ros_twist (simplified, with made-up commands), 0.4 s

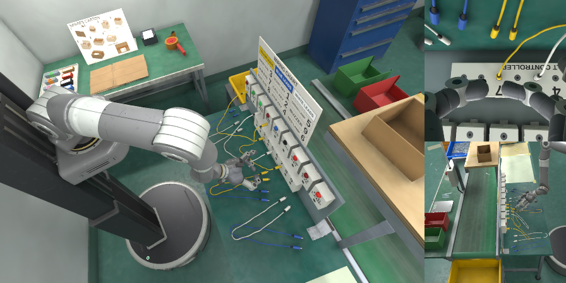R 560 -253 863, 77 -21 -60, 28 96 2, 15, tips 0 -20 158, 30 91 178, 0 18 160, -30 93 177. Base. Camera 286 -576 1781, 17 53 -83, 87 -48 -13

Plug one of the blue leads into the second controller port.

twist: {linear: {x: -0.163, y: 0.022, z: 0.056}, angular: {x: -0.02, y: 0.37, z: -0.15}}
gripper: {position: 0.015}
thumb: {thumb_x: 0.000, thumb_y: 0.000, thumb_z: 0.000}
index: {index_x: 0.000, index_y: 0.000, index_z: 0.000}
middle: {middle_x: 0.000, middle_y: 0.000, middle_z: 0.000}
ring: {ring_x: 0.000, ring_y: 0.000, ring_z: 0.000}
cmd_vel: {linear: {x: 0.000, y: 0.000}, angular: {z: 0.000}}
